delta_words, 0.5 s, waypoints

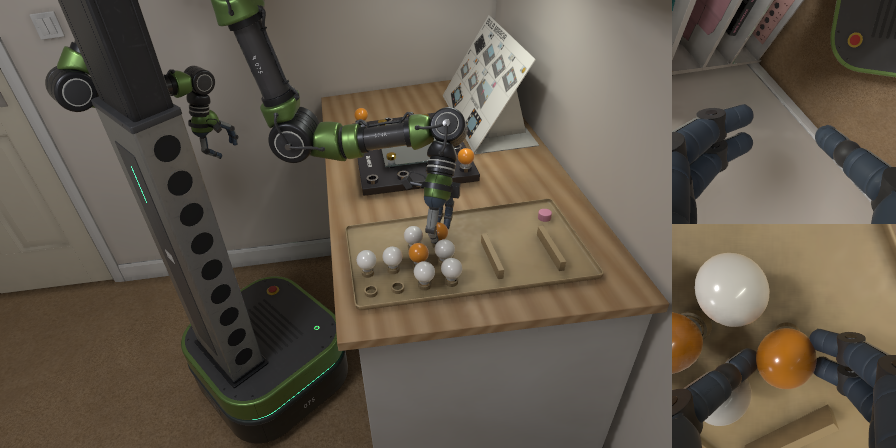R 144 742 911, -1 100 0, 44 1 90, 37, tips 0 -27 146, 12 27 147, -12 28 147. L -451 752 1447, 30 92 25, -70 39 -60, 46, tips 0 32 145, 12 -31 147, -12 -30 147. Base. Camera 1594, -7 61 79, 99 12 0

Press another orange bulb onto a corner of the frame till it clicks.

R left 20 up 65 away 40 ccw 11 close 14t500505499i500497499m500495499 L right 0 open 1t500501500i500500500m500500500 B500500500
